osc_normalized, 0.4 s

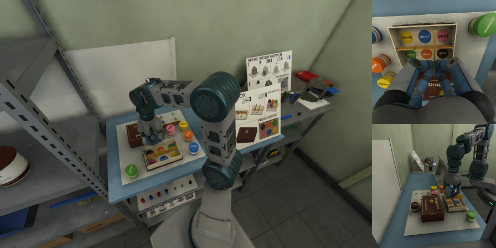R 496 50 101, 1 0 -100, 81 59 1, 4, tips 0 -11 158, 13 0 158, 0 13 157, -11 0 157. Base. Camera 27 126 673, 62 -33 -71, -47 -88 1

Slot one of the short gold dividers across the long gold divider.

[-0.016, 0.012, -0.086, -0.007, -0.005, 0.044, 1.00, 0.000, 0.000, 0.000, 0.000, 0.000, 0.000, 0.000, 0.000, 0.000, 0.000, 0.000, 0.000, 0.000, 0.000, 0.000]
